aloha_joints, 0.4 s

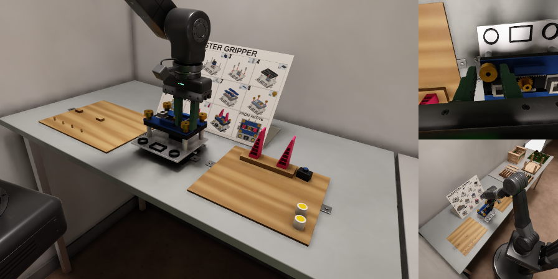R joints 24 38 93 0 49 169, 458 -249 111, 0 0 -100, 21 98 0, 33. Torso joints 485. Base. Camera -116 -477 399, 85 24 -47, 31 -95 7
[0.418, 0.662, 1.628, -0.003, 0.849, 2.941, 0.30, 0.485, 0.000, 0.000, 0.000]

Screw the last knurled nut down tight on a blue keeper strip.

[0.419, 0.662, 1.626, -0.003, 0.853, 2.906, 0.31, 0.485, 0.000, 0.000, 0.000]
